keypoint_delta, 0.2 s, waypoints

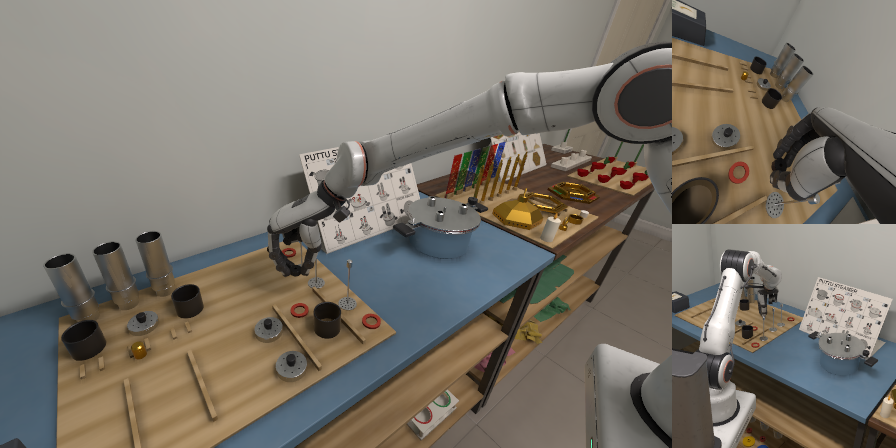R -87 477 613, 0 100 0, -99 0 17, 17, tips 22 43 177, 34 84 178, 8 81 178, -14 60 80, -31 59 72. Base. Camera 571, 1 50 86, 100 -2 0

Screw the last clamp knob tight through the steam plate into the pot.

R499450500487500502517500498t501516496i499494498m501494497r500501500l501500500
